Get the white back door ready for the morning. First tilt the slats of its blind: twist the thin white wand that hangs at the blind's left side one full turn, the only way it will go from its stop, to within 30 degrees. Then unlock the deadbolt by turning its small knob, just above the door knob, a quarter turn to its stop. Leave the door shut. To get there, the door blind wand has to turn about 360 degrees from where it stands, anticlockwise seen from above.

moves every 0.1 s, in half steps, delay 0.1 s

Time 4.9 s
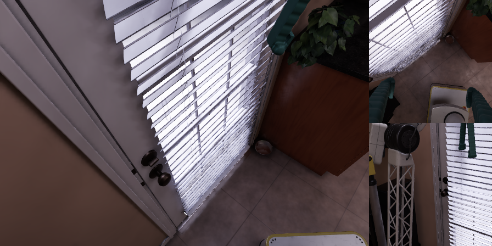C555 R566572346500600500600500503190e629532254

hold
R500502500
R500512500e500512500
R500524498e500526500
R500536498e500538500
R500544500e502542498
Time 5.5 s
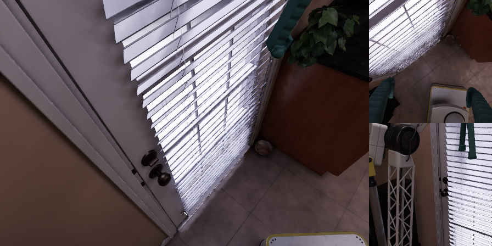C555 R566576345500600500600500503190e629536254

R502554500e504542494
R502548500e502542496
R500542500e500542500
R498540502e500542502
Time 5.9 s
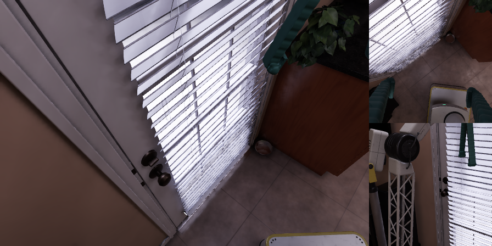C555 R567586345500600500600500503190e630545253

R500542500e500542500
R500542500e500542500
R500542500e500542500
R500540500e500542502
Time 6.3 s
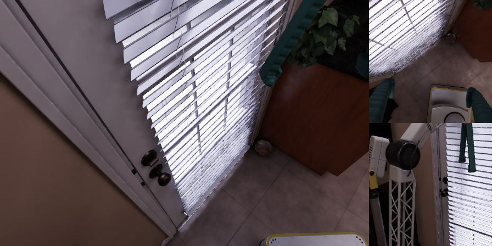C555 R566596346500600500600500503190e630554253

R500542500e500542500
R500542500e500542500
R500540500e500542502
R502538500e500542502
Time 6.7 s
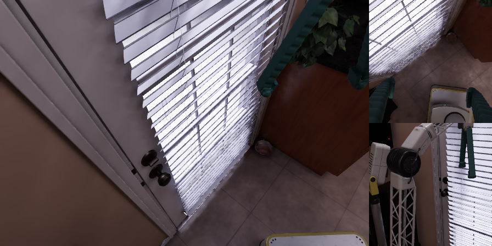C555 R566605346500600500600500503190e630563253

R500540500e500542500
R500540500e500542500
R500538500e498542502
R500530500e496542506
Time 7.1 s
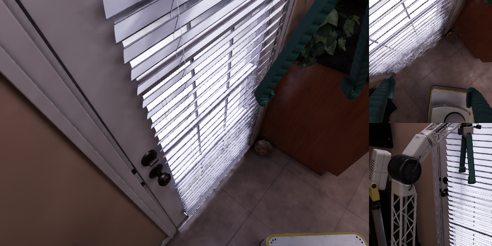C555 R566613346500600500600500503190e630572253

R500518500e496532506
hold
hold
hold
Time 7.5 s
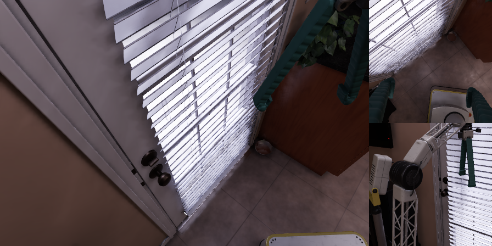C555 R566616346500600500600500503190e629576254

hold
hold
R494500496504498502460
R487496491508494506460
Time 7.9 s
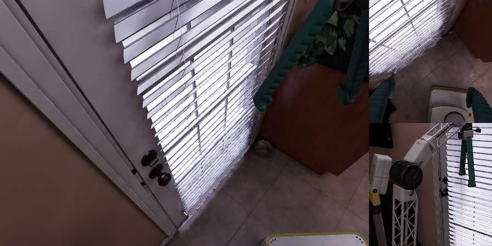C555 R566617345499600501600501504190e630576253

R479492485511490511460
R471490484515486515500
R463486480519484519460
R457484475523482523460
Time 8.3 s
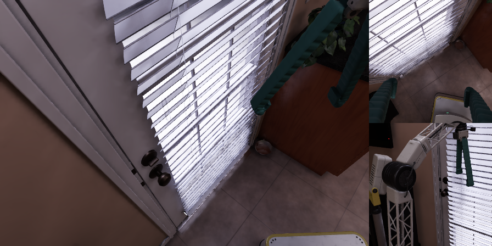C555 R560614342490599510599509514170e637575242

R454484473524480526460
R452482471526480528460
R452480473526480528460
R452480473526480526460
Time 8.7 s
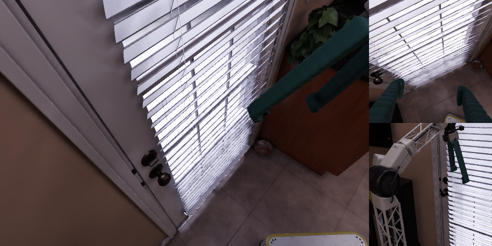C555 R550611336471593524593521530134e652575223

R449482475526482526460
R449482475526482528460
R451482475526482528460
R449482475526482528460
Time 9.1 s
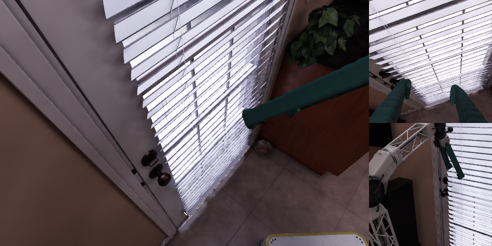C555 R539607331453580536584529547098e667578207

R449482477528484528460
R449480477528484528460
R449482477528486526460
R447482479528486526500
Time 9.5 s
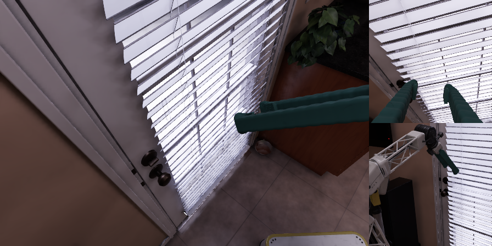C555 R528604326435562544572532561062e682584196

R447482481528486528500
R447482481528488528500
R447484483528490526500
R447484483528490526500
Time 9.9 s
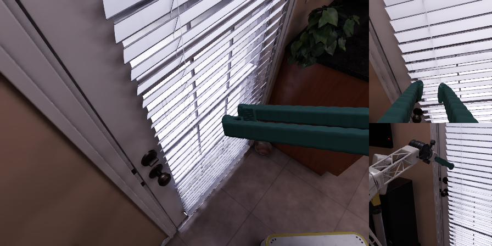C555 R517600322422540549561530573040e695588191

R445484487530492526500
R447484489530494526500
R446486491530496526500
R446486493530500526500
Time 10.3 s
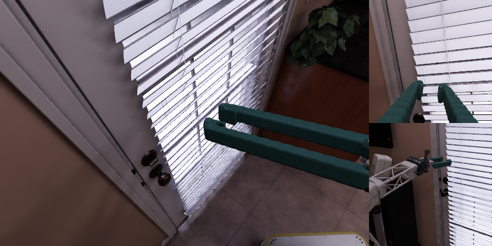C555 R506597321416514552554523581040e702590195

R446486495531502524500
R446488497531506522500
R450490501533512520500
R454492505531514518500
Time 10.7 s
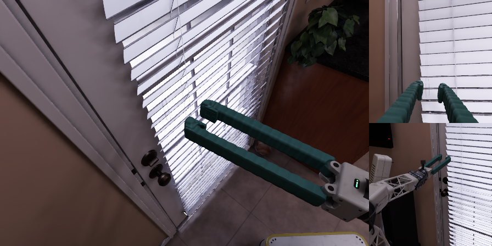C555 R495594321419489557556512582040e698585210

R461492508527514516500
R469494510525514512500
R477496511521514509500
R483498509516512507500
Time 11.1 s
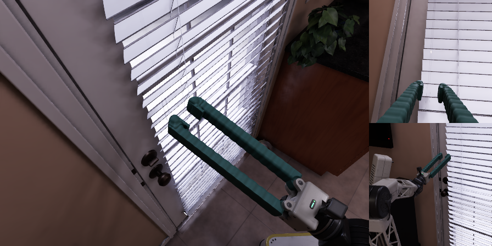C555 R489593324427472562564503577040e682579222

R490498507512510507500
R492498505510506505500
R496500504506504502500
hold
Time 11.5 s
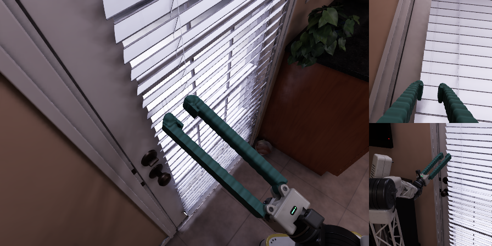C555 R487593325431466564568500573040e674578226

hold
hold
R490500505500500500486
R479500513
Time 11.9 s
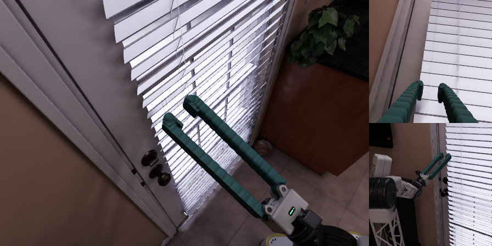C555 R487593325431466564568500573040e672577226

R473502518
R473500518
R477500517
R483500515
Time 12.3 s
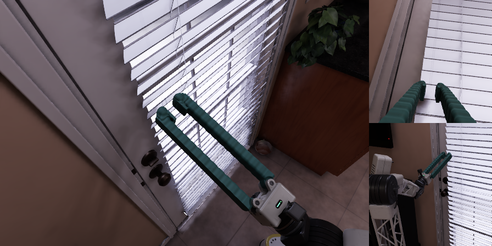C555 R481593329431466564568500573026e666576227

R489500509
R496500506
R500498502
hold
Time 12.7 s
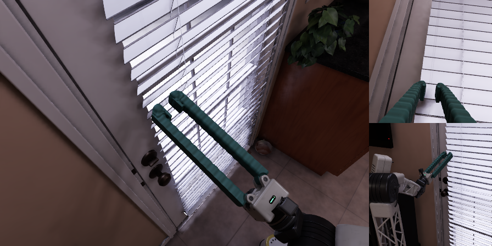C555 R480593331431466564568500573026e664576228

R500500500500500500481
hold
hold
hold
hold
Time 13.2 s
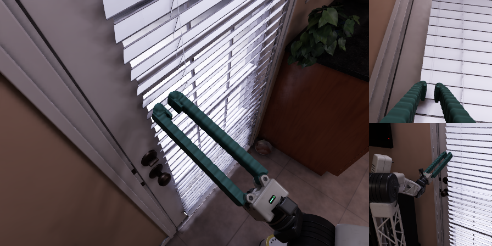C555 R479593330431466564568500573014e664576228

hold
hold
R504498502
R504498502500500500495
hold
